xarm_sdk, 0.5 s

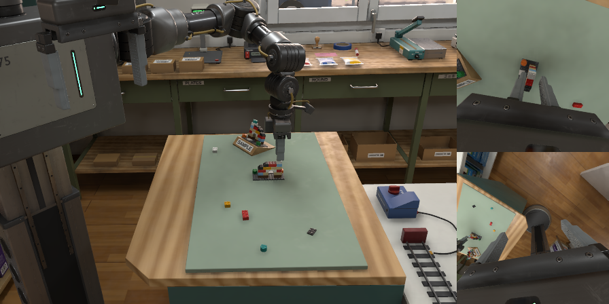R 455 -40 1362, 0 0 -100, 0 -100 0, 110. L 289 576 956, 0 0 -100, 69 -72 0, 28. Base. Camera 970 -316 1545, -63 63 -46, 72 70 -3
right.set_servo_cartesian([455.0, -39.9, 1361.5, 180.0, 0.0, 0.0])
right.set_gripper_position(850)
left.set_servo_cartesian([288.8, 575.9, 955.6, 179.9, 0.1, 44.0])
left.set_gripper_position(214)
base.move(0.0, 0.0, 0.0)

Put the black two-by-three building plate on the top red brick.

right.set_servo_cartesian([454.9, -40.4, 1361.9, 180.0, 0.0, 0.0])
left.set_servo_cartesian([374.2, 517.0, 962.0, 179.8, 0.0, 64.7])
